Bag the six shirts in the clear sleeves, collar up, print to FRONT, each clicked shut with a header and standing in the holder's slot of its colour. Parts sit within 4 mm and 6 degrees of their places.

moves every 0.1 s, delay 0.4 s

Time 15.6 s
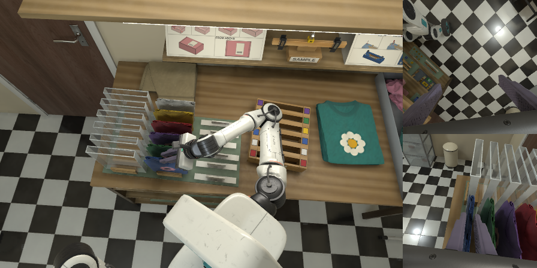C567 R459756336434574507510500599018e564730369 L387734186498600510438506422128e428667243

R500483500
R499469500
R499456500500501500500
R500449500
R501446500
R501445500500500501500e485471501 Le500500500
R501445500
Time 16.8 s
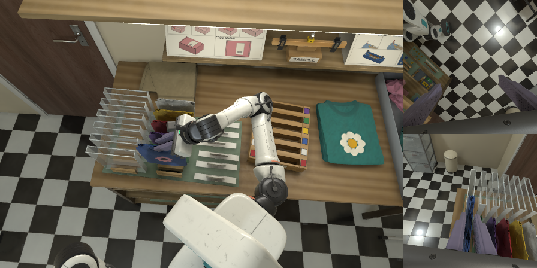C567 R460713336434575507511500599018e549708371 L387734186498600509438506422128e428667243

R467483521e487489495
R458494527
R454499529
R454501530
R454502530
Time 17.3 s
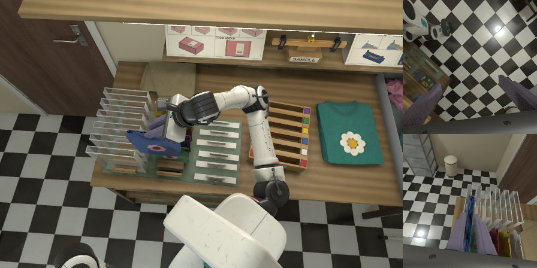C567 R452692341434575507511500599018e541694367 L387734186498600510438506422128e428667243

R453502530
R453501530
R455501528
R459501525
R470501519
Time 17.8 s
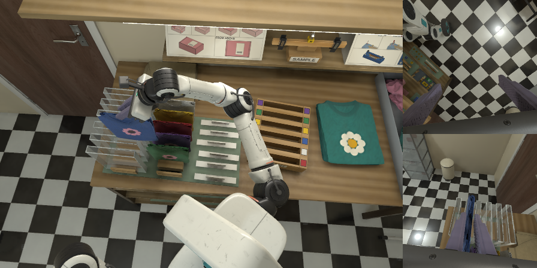C567 R427692357434575507511501599018e526693362 L387734186498600509438506422128e428667243

R482500512
R491500506
hold
hold
hold
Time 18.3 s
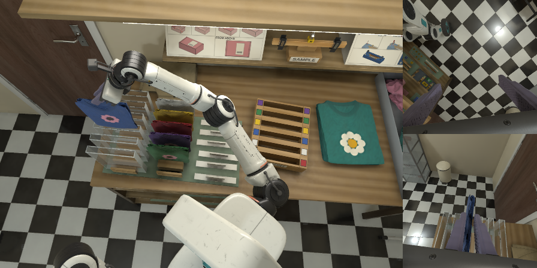C567 R408693369434575507511500599018e512688352 L386734186498600510438506422128e428667243

R501502501
R501505501
R501511501
R500518500
R500530500
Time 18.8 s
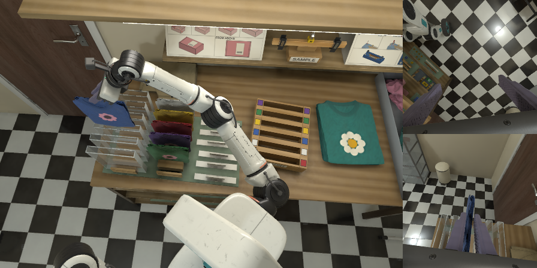C567 R408693369434574508511500599018e511688352 L387734186498600510438506422128e428667243

R500541500
R500549500499499500500
R501553500
R501555500
R500554500
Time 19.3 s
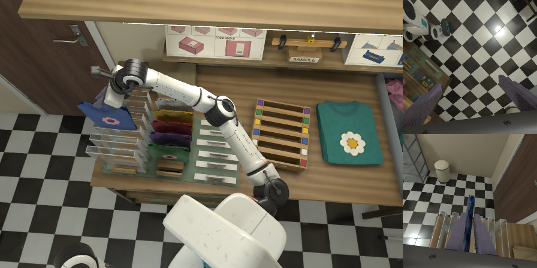C567 R408710370433574508511500599018e515698358 L387734186498600510438506422128e428667243

R500552500
R500548500
R500536500
R501523499
R501511500
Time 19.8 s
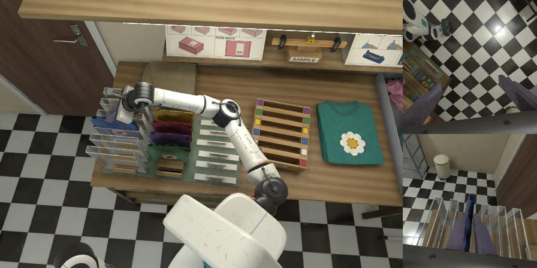C567 R408737369433574507511501599018e522716364 L387734186498600510438506422128e428667243

R500503500500500500513
hold
hold
hold
hold
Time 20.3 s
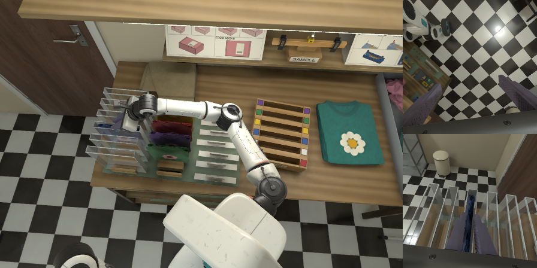C567 R408748370433574507511500599018e524722365 L387734186498600510438506422128e428667243

hold
hold
hold
hold
hold
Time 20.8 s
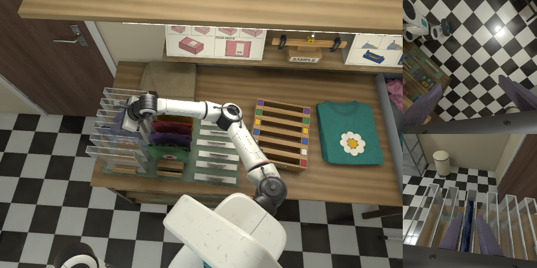C567 R408748369433574507511501599031e524722365 L387734186498600510438506422128e428667243

hold
hold
hold
R507494500
R516489499500500501500
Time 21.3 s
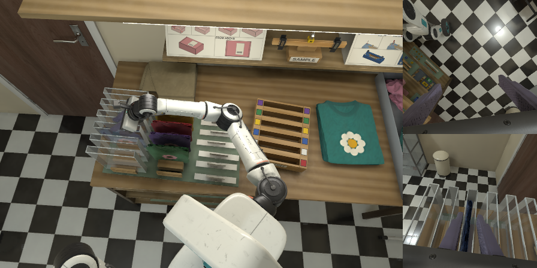C567 R408748369433574507511501599031e524722365 L387734186498600510438506422128e428667243

R529487497501500504500
R541489496501501508511
R548491496501500511500
R551494495501500512500
R550496495501500512500
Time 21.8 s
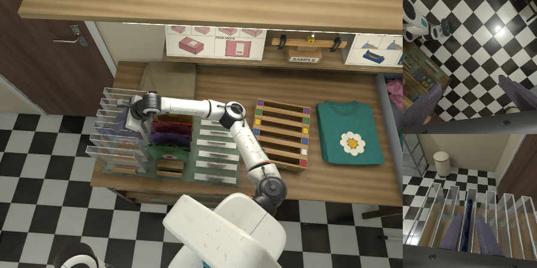C567 R417744368430571508511500599031e532722368 L386735186498600510438506422128e428667243

R547497495501500512500
R536497495501499509500
R524498496500499506500
R511500498
hold
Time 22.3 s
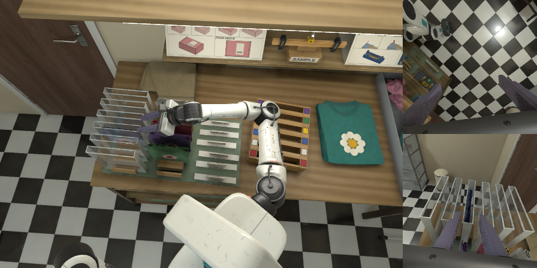C567 R444741366416553510512499599042e569727369 L387734186498600510438506422128e428667243

R500500501
hold
hold
R504503500
R509508499
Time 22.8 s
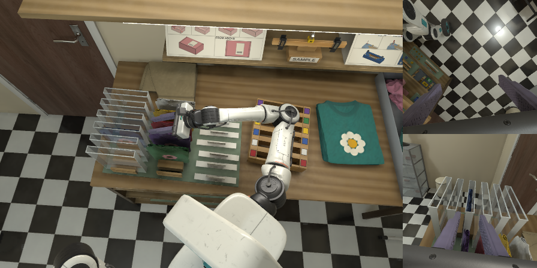C567 R448741365414550510511500599042e578726367 L387734186498600510438506422128e428667243

R517515499
R523522499
R523525498
R518524498
R511520499500499500500
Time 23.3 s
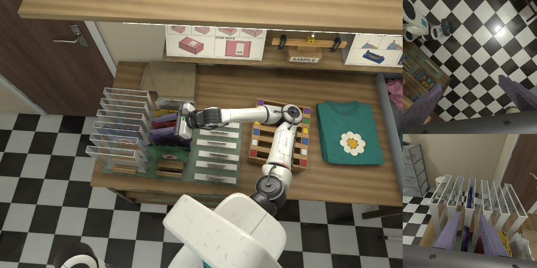C567 R454745365414550510511500599042e584725365 L387734186498600510438506422128e428667243

R506514499
R503507499
hold
R500500500
R500500500500500500460
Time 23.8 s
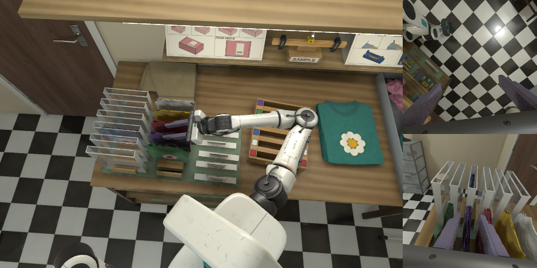C567 R461755364414550509511500599042e594723360 L387734186498600510438506422128e428667243

R500500500500500500460
R500500500500500500460
R500500500500500500467
hold
hold
hold
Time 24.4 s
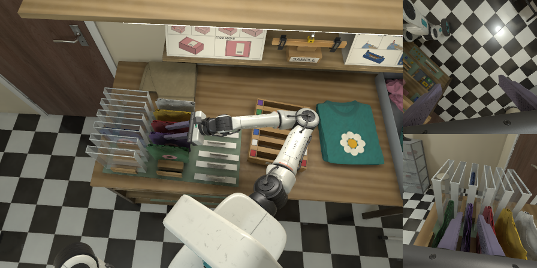C567 R461756364414550509511500599018e595723360 L387734186498600510438506422128e428667243

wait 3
R500493500
R500484500
R499470500
R499458500
R500451500
R501448500500501501500
R501446500
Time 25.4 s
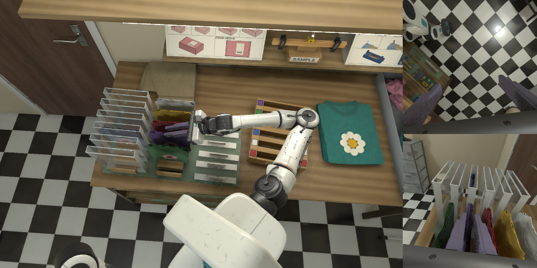C567 R461749364414550509511500599018e594722360 L387734186498600510438506422128e428667243

R501446500e482493509
R501447500e481489509
R501447500
R500448500
R497451501
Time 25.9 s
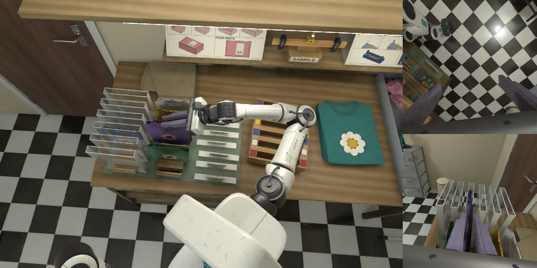C567 R462723364414550510511500599018e587719364 L387734186498600510438506422128e428667243

R485463506
R471477511
R459490515
R452497517
R450500518
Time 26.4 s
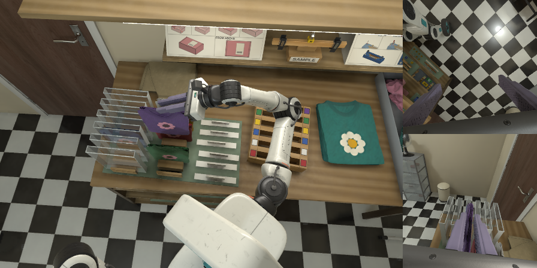C567 R461695364414550510511500599018e571712369 L387734186498600510438506422128e428666243

R450501518
R451501518
R451501518
R453501518
R458500516
